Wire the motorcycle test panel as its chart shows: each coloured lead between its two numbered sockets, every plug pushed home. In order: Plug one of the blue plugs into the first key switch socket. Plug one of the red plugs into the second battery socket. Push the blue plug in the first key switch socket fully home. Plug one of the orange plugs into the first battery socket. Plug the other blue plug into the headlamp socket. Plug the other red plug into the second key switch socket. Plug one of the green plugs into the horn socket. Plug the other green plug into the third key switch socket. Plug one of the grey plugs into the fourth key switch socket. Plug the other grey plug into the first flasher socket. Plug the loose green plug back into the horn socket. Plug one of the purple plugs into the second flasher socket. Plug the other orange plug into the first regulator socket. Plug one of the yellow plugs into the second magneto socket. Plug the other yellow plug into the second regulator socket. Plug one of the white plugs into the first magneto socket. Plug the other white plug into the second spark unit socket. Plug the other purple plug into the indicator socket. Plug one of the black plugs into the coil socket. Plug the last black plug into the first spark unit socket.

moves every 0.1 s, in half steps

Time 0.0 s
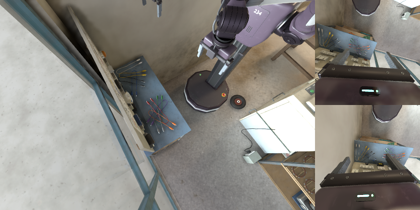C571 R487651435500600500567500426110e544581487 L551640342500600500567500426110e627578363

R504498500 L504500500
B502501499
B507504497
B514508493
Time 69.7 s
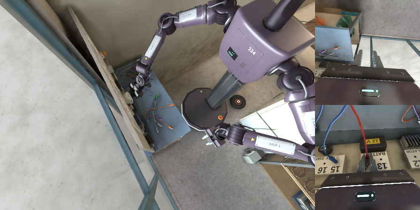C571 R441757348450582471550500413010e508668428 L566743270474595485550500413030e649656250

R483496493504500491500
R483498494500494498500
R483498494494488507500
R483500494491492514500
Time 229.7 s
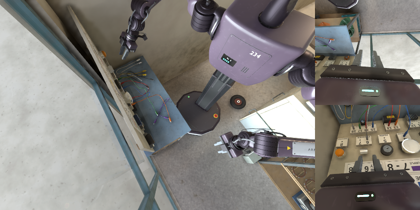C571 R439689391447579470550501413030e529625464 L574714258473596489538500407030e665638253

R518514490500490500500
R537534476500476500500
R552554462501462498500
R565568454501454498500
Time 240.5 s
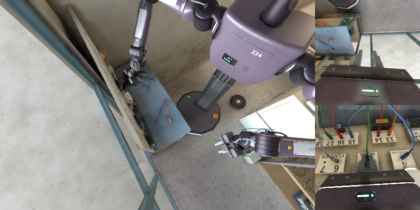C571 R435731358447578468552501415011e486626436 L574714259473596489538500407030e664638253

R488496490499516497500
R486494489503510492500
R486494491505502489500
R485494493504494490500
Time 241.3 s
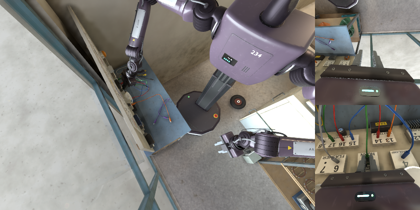C571 R434730358451583473550501413011e486626435 L574714259473596489538500407030e664638253

hold
R488496493
hold
hold
R497496498
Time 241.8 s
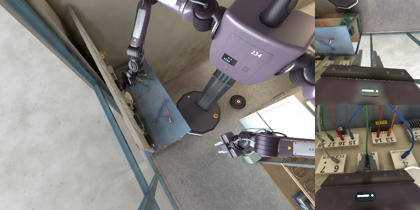C571 R434731358450582472550501413011e486626436 L574714259473596489538500407030e664638253

R505496503
R507496504
hold
hold
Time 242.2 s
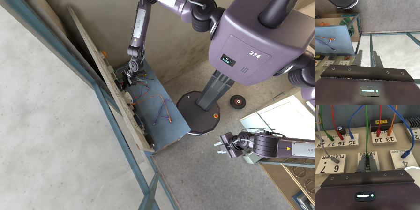C571 R434730358449581471550500413011e487625437 L573714258473596489538500407030e665638253

R506496502499500502513
hold
hold
hold
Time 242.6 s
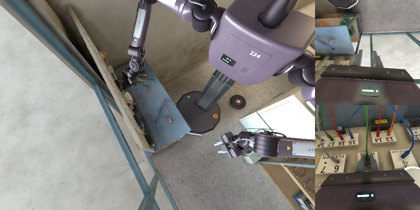C571 R435730358449581470550500413022e487625437 L573714259473596489538500407030e665638253

hold
hold
R505496503
R520480510
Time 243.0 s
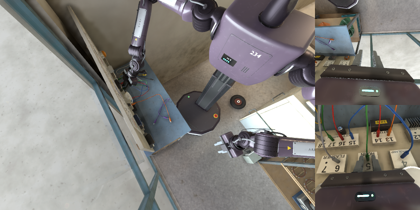C571 R435730359449580470550500413024e487625438 L574714259473596489538500407030e665638253

R540464523500500500506
R560460536e544484549
R571468540e551484551
R561482534e537488535
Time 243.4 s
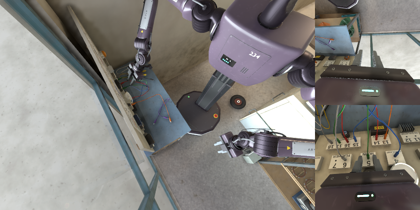C571 R447723365449581471550500413030e497621448 L574714259473596489538500407030e665639253

R539494520e520492517
R520502510
hold
hold
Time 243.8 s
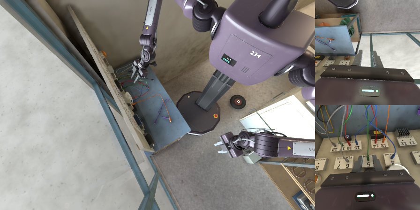C571 R452722368449580470550500413030e500620450 L574714259473596489538500407030e665638253

hold
hold
hold
R503498502
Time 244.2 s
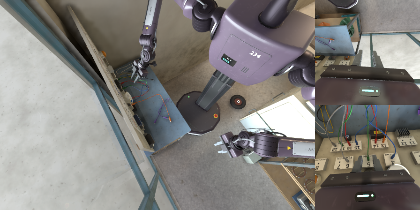C571 R452722368449581470550500413030e500620450 L574714259473596489538500407030e665638253

hold
hold
hold
R503498502
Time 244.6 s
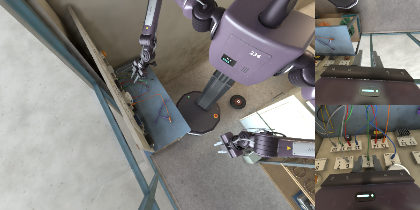C571 R452722368449581470550500413030e501620450 L574714258473596489538500407030e665638253

hold
B500503497
B502512489
B505524477
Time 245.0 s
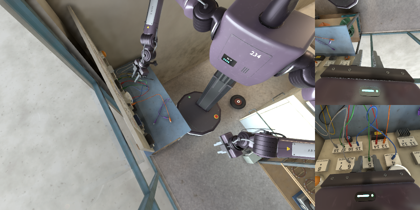C571 R453722370448581471549500413030e503620450 L573713258473596489536500407030e664638251

B508536466
R510494492502500501500 B510546458
B512553452
B513557448
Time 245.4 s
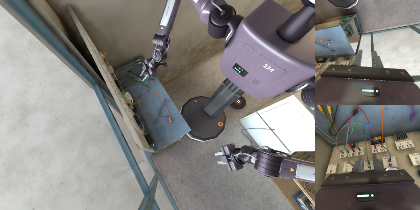C571 R469722371445581479536501407030e525620446 L572714244471596493523500403030e662638228

R499500502 B513557447
B512554449
B511548453
B509541461
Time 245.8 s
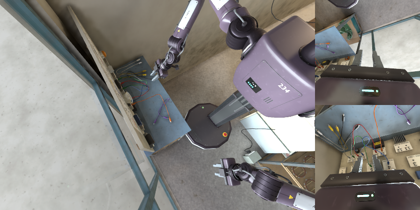C571 R485722372442581488521501402030e553620437 L567714230471596498507500400030e653638201

B507531471
B504519482
B502507493
hold
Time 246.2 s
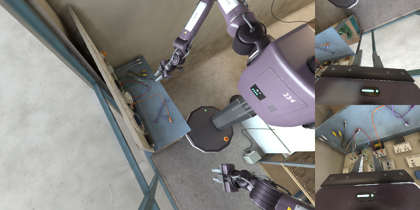C571 R489722371442581491517501401030e563620432 L565714226471596500503500400030e648638190

hold
hold
hold
hold
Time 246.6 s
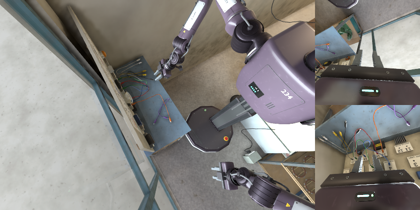C571 R489722373442581490517500401030e563620433 L565714228471596499503500400030e648638191

hold
R500502498500498500500
R492508498502494500500
R485516493504486499500
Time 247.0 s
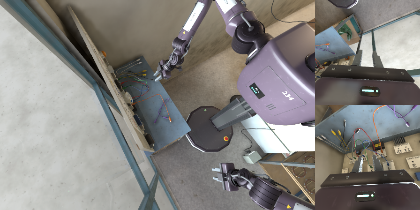C571 R487723371442581489520502402030e562620432 L565714227471596499503500400030e648638190

R479526481507480497500
R473534472509476498500
R470542459508470500500
R470550447508466500500
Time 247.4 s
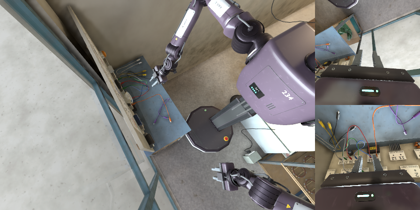C571 R482731366446582484537506407030e551624428 L565714227471596499503500400030e648638190

R473558435507462497500
R479564424505460497500e434546447
R490570414502460498500e440558444
R502574406500462498500e447564440
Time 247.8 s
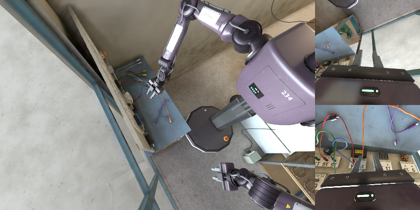C571 R477746349454584472563509423030e536633417 L565714227471596499503500400030e648638190

R509570402497464497500e458568438
R521570402495466497500e472572441
R530566408495470497500e480570442
R534560415493476496500e489564447
